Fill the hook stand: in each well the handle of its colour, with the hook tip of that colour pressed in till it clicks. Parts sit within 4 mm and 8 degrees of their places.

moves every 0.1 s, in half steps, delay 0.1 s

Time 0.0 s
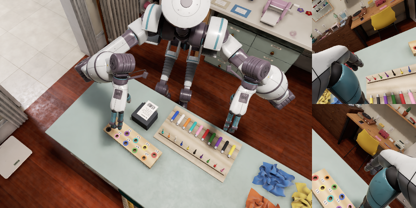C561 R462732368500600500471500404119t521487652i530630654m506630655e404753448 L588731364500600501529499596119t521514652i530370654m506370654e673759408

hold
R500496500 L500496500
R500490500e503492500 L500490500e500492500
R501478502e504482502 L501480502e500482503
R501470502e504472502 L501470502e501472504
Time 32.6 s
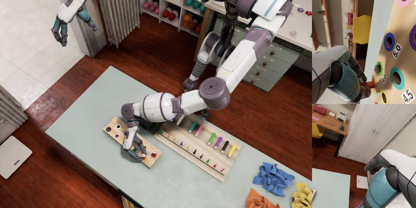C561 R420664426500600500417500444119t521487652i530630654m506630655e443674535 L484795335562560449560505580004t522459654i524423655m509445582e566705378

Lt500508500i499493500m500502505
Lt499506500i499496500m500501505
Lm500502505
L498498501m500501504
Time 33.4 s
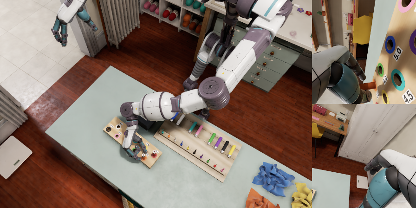C561 R420664425500600500417500444119t521487652i530630654m506630655e443675534 L481792337562560449560506580015t521467654i523417655m509447591e563702379

L509442541508506501500m500499502e526458468
L541440537514508502500t500497500i501503500m500499501e557448443
L576446530522514503500t500497499e596446421
L598454526528518504500t500494499i501506499m500500498e624448412
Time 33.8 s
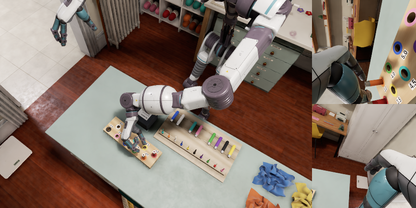C561 R420664426500600500417500444119t521487652i530630654m506630655e443675535 L487780347557565451566499575013t522465653i523419655m508446593e574692368

L605460515534522504500t500497500i500503500m500499500e645452416
L604468511538524504500t500498499i500503499m500500499e654460427
L602478505542526503500t500501500i499500500m500500501e661468440
L600482502544528504500t500500501e663472453
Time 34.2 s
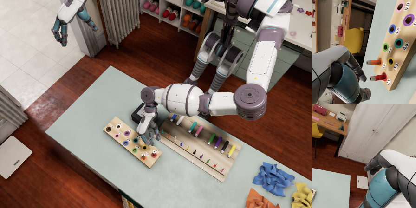C561 R420664426500600500417500444119t521487652i530630654m506630655e443675534 L508773350547578459578485560008t522462653i523423654m509445592e605683353

L602488498544528504500t500500501e666478466
L600490496545526506500e665482479
L601496493545526506500e660488491
L601500490543528507500e652490502
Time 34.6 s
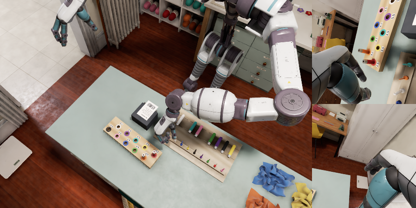C561 R420664426500600500417500444119t521487652i530630654m506630655e443674535 L525772350538588473588474540008t522462654i523422655m509446593e638679348

L601506490543528507500e641492510
L600508489544528504500
L599512487544528504500
L596516484545528506500
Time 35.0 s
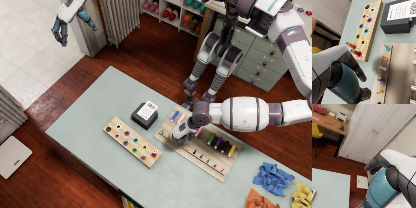C561 R420664426500600500417500444119t521487652i530630654m506630655e443674535 L548774349531595496595469508008t522462654i523422655m509446593e664678351

L595520483545528506500
L595522483543528507500
L595526483543528507500
L594530481544528504500
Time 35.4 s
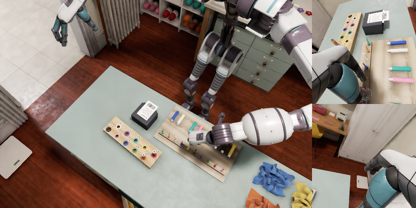C561 R420664426500600500417500444119t521487652i530630654m506630655e443675535 L568778347528594518595476480008t522462654i523422655m509446593e679682355

L594534481542528503500
L594538481541528504500e504524505
L599544482536526505500e500524503
L602548482532522503500
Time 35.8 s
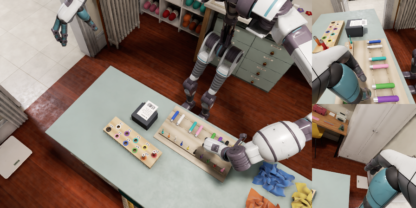C561 R420664426500600500417500444119t521487652i530630654m506630655e443675535 L585784345530589536590486459008t522462654i523422655m509446593e682687357

L606556484526516501500
L599556484518512501500
L577550489510508500500
L546538495
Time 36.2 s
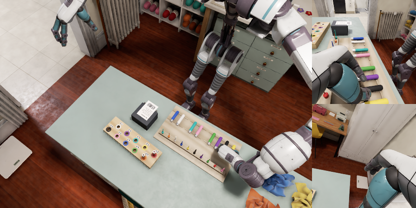C561 R420664426500600500417500444119t521487652i530630654m506630655e443675534 L607795342532582547585496448008t522462654i523422655m509446593e683693358

L520522497
hold
hold
hold
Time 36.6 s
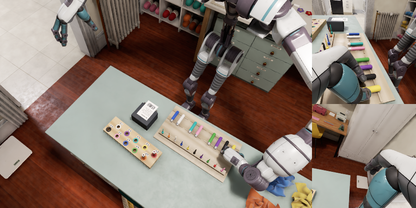C561 R420664426500600500417500444119t521487652i530630654m506630655e443674535 L609798342533582547585496447008t522462654i523422655m509446593e683693358

hold
L501510502
L501520502
L501528502e486508495
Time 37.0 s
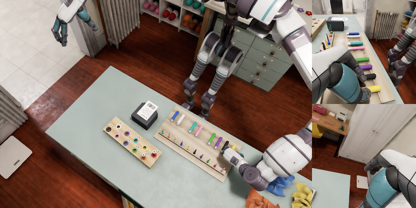C561 R420664426500600500417500444119t521487652i530630654m506630655e443675534 L610800342533582546585496447008t522462654i523422655m509446593e683694358

L500528500
L500526500500500500500
L500520500t500497500i500501500
L500512500t500494499i501505500
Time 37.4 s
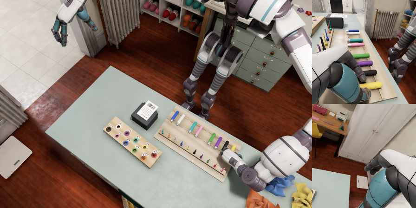C561 R420664426500600500417500444119t521487652i530630654m506630655e443675534 L610805342533582547585496447008t522462654i523422655m509446593e680696358

L500506500t500494500
Lt499495500i500505500
Lt499498499i500502499
Lt500495498i501505498m500500498
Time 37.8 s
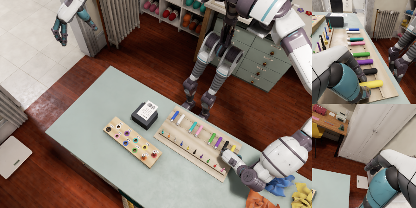C561 R420664426500600500417500444119t521487652i530630654m506630655e443675534 L610805342533582547585495447003t522459654i524425655m509446593e680697358

Lt500491497i501508497m500501496
L501500502
L498482501t499491497i501508498m500500496
L493458500t500491497m500500496
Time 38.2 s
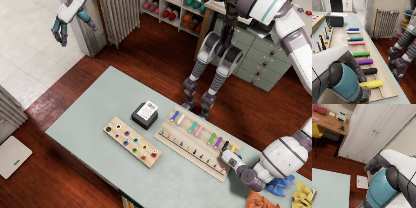C561 R420664426500600500417500444119t521487652i530630654m506630655e443675534 L610805342534582547585495447002t522458653i524426654m509446589e681696358

L469438499497498500500t501494499i501505499m500500496
L443432498494494499500t501497499i500503499m500500496e498470494
L417434501488488497500t501496499m500500497
L404438500478482494500t501496499m500499498
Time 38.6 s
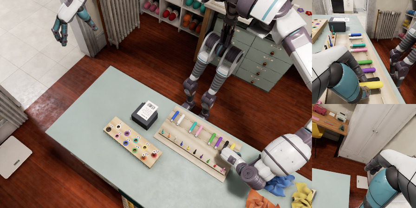C561 R420664426500600500417500444119t521487652i530630654m506630655e443674535 L602793342532583545586493450002t521458653i524426655m509446584e681690357

L404450503468476492500
L410458504463470491500t501495499i500504499
L416466506460468490500t501494499i501505499m500500499
L418470508458466492500t501493498i501506498m500499498e495466494
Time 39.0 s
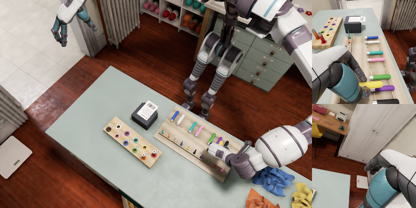C561 R420664426500600500417500444119t521487652i530630654m506630655e443674534 L580783341532590528593475473002t521458653i524425655m509445582e681684356

L416476509457466493500t501492498i501508498m500499497e481466489
L413478509456466491500t502491498
L413482509456466491500m500500498
L413484509456466491500i501509497
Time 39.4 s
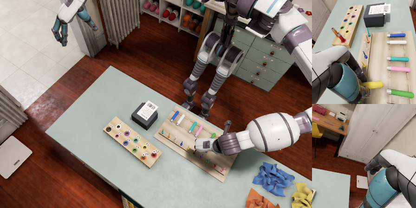C561 R420664426500600500417500444119t521487652i530630654m506630655e443674534 L562778342534594508594465505002t522457653i524426655m509444579e674678353

L413488509454466490500
L412490510454468490500
L412496510454468490500e376498479
L412500510454466490500e361502486
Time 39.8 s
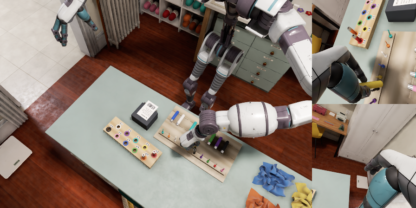C561 R420664426500600500417500444119t521487652i530630654m506630655e443674534 L545776343541590489586465538002t522458653i524426654m509444579e653677348

L409500509454466490500e347508494
L409502509453466488500e335514505
L410508511453466488500e327520517
L409508512453468488500
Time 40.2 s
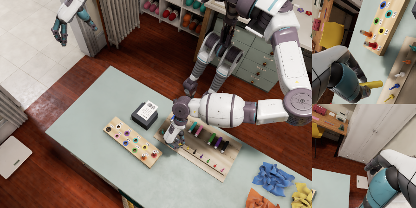C561 R420664426500600500417500444119t521487652i530630654m506630655e443674534 L529775344551582475573474564002t522458653i524426654m509444579e621680349

L407512511455468487500
L405516510457468487500
L399520512459470489500e329542576
L393524514464476490500e337544590
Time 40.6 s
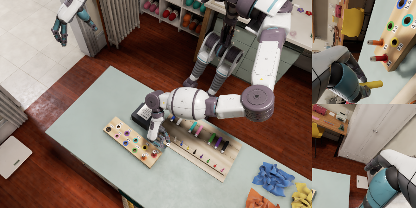C561 R420664426500600500417500444119t521487652i530630654m506630655e443674534 L507778346565568466551494586002t522458653i524427654m509444579e586687361

L388528515473482491500e353548598
L394532516481488495500e377550599
L421532512
L452528507
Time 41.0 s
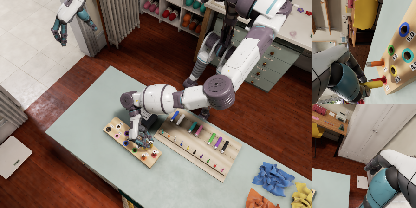C561 R420664426500600500417500444119t521487652i530630654m506630655e443675534 L487783349572560464542504591002t522458653i524427654m509444579e561697379

L481518502
hold
Li501506499
Lt501495498i500503499
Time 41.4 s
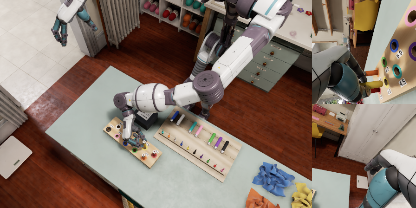C561 R420664425500600500417500444119t521487652i530630654m506630655e443674534 L484785349571560463543505590002t522458653i524426655m509444579e559699382

Lt501496499i500502500m500500502
Li500503499m500501503
Lm500501504
hold
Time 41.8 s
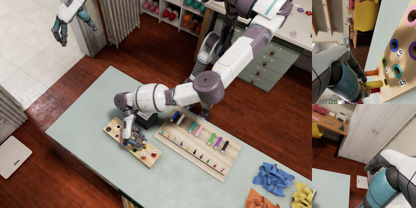C561 R420664426500600500417500444119t521487652i530630654m506630655e443675534 L484785349571560463543505590002t522457653i524425655m509445581e559699382

hold
L502504499498500501500
L500510497498500504500
L500514500498500504500
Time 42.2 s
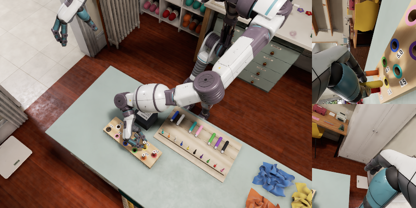C561 R420664426500600500417500444119t521487652i530630654m506630655e443675534 L484786349570560462543506590002t522457653i524425655m509445583e559699382

L500514500
L500514500
L500514500
hold
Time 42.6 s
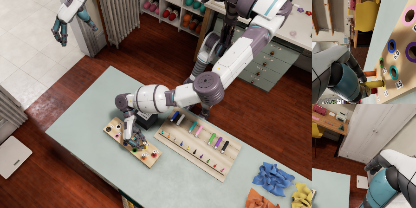C561 R420664426500600500417500444119t521487652i530630654m506630655e443675534 L484789349570561462543507590002t522457653i524425655m509445583e559701383

L500504500
hold
hold
L501508502
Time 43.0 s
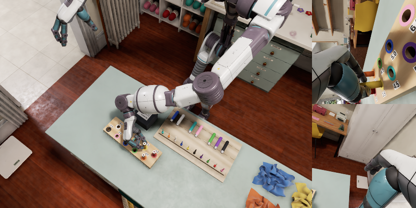C561 R420664426500600500417500444119t521487652i530630654m506630655e443675534 L484789349570561462543507590002t522457653i524425655m509445583e559702383

L500516500
L500522500
L500520500
L500516500
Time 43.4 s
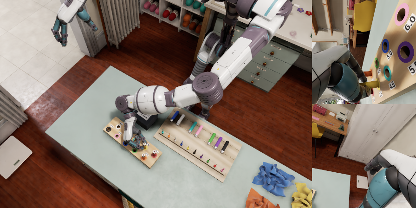C561 R420664426500600500417500444119t521487652i530630654m506630655e443675534 L484793349570561462543507590002t522457653i524425655m509445583e558704384

L500512500t500497499i500503499
Lt500499500i500501500
L498502501t500501500i500499500
hold
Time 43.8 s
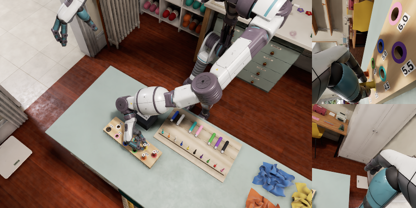C561 R420664426500600500417500444119t521487652i530630654m506630655e443675534 L484794349570561462543507590003t522458653i524424655m509445583e558705385

Lt501501500i500499500
Lt501501500i500499500
Lt500503500i499497500
Lt499507500i499493500m500500503
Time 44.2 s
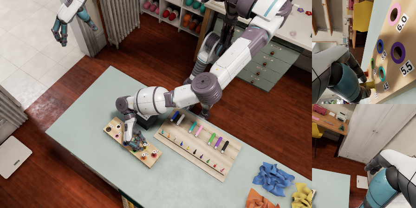C561 R420664426500600500417500444119t521487652i530630654m506630655e443675534 L484795349570561462543507590004t523459653i524423655m509445583e558705385

Lt499507500m500502504
Lm500502505
Lm500501504
L498498501
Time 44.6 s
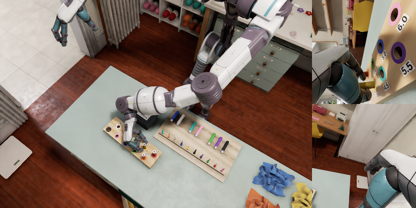C561 R420664426500600500417500444119t521487652i530630654m506630655e443675534 L484795349570561462543507590014t522466653i523417655m509447589e558705385

L489490506m500500503
L480480513m500499503e483484511
L473464524503502500500
L476450531506504501500
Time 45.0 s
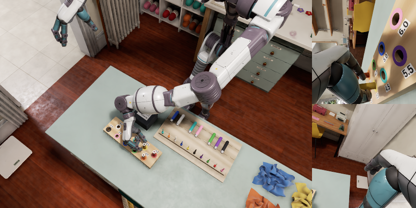C561 R420664425500600500417500444119t521487652i530630654m506630655e443675534 L481792351570561462543507590015t522467653i523417655m509447592e556703386

L500440536510508503500m500499501
L530440535515512503500t500498500i500503500
L563444530525520506500t500499500i500502500e589440409
L582452525533526507500t500495499i501505499m500500499e619440399
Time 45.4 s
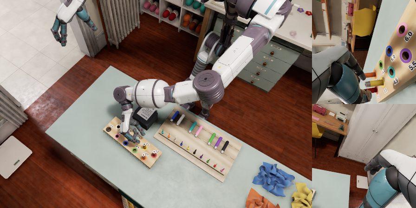C561 R420664426500600500417500444119t521487652i530630654m506630655e443675534 L485779359564567462552498585013t522466653i523418655m509446593e565693375

L592460518540528510500t499499500i500502500m499500500e639450401
L591472513544530509500t500499500e648466414
L589480507546532507500t500497499i500504499m500500499e655474426
L589484505544532509500t500498500i500501500m500500501e658480439
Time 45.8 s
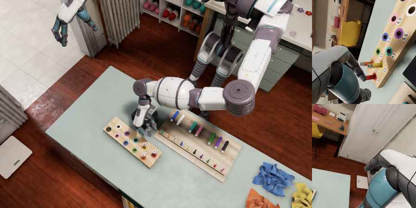C561 R420664426500600500417500444119t521487652i530630654m506630655e443675535 L500774362553579468569482570010t521464653i523420655m508446592e595684356

L590490502544532509500t500497499i500503499m501500500
L590494499546534510500t500501501i500499501m500500501
L590498496547534509500t500499500i500501500
L589504495547532509500t500496499i500504499m500500498
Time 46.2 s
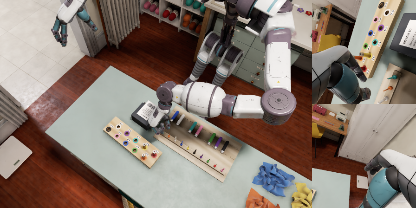C561 R420664426500600500417500444119t521487652i530630654m506630655e443675535 L520772363540590485586468540008t521462653i523422655m509446593e627682348

L588508493546532510500t500501500i500499500m500500501e642500497
L587512491546534510500t500502500m500500501e630500506
L587516491546534510500m500500501
L585520490546532510500i500499500
